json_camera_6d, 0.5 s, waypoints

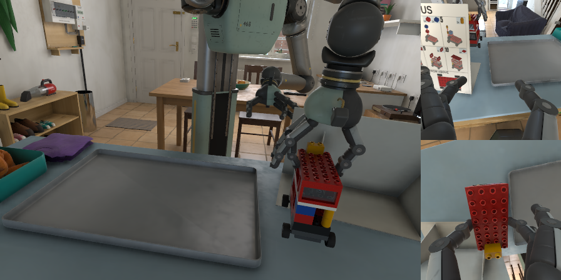R 203 45 473, -7 92 39, -96 -17 21, 57, tips 0 -39 145, 23 78 145, 0 36 147, -23 78 145. L 187 -86 839, -23 72 -65, -96 -9 25, 90, tips 0 55 145, 23 -102 129, 0 -52 147, -23 -102 129. Base. Camera 410, 6 -92 -38
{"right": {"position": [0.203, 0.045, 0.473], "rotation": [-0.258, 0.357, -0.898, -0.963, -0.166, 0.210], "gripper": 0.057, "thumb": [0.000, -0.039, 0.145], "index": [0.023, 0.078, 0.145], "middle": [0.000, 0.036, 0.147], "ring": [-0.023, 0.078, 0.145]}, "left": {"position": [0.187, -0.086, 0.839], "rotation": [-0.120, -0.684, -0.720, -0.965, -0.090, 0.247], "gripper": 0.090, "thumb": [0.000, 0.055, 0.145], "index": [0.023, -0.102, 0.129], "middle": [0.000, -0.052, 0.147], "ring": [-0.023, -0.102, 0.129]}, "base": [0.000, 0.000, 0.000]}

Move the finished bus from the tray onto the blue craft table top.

{"right": {"position": [0.203, 0.044, 0.473], "rotation": [-0.258, 0.356, -0.898, -0.963, -0.165, 0.211], "gripper": 0.043, "thumb": [0.000, -0.020, 0.141], "index": [0.023, 0.078, 0.145], "middle": [0.000, 0.008, 0.139], "ring": [-0.023, 0.078, 0.145]}, "left": {"position": [0.186, -0.086, 0.839], "rotation": [-0.121, -0.684, -0.720, -0.965, -0.089, 0.247], "gripper": 0.090, "thumb": [0.000, 0.055, 0.145], "index": [0.023, -0.102, 0.129], "middle": [0.000, -0.052, 0.147], "ring": [-0.023, -0.102, 0.130]}, "base": [0.005, 0.006, 0.000]}
